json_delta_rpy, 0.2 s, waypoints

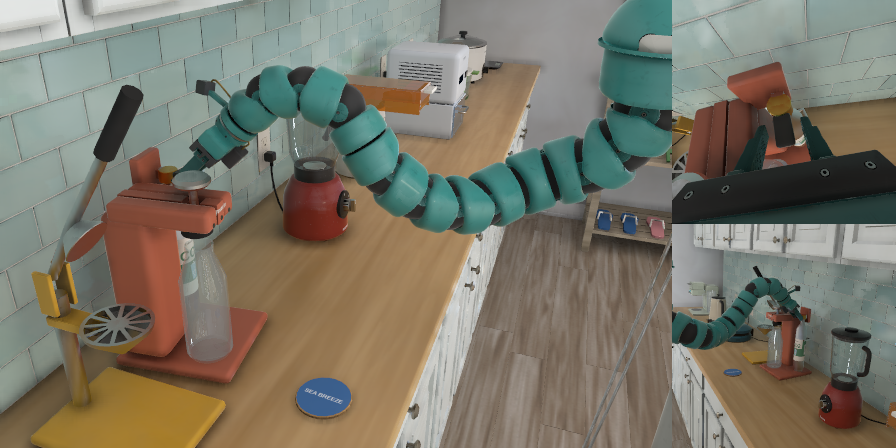R 752 -549 320, 59 -40 -70, -61 -79 -5, 46. Camera 908 447 712, -36 -82 -45, -92 40 0

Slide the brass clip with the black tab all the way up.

{"arm": {"position": {"x": -0.5, "y": -0.1, "z": -0.9}, "grip": 0.05}}
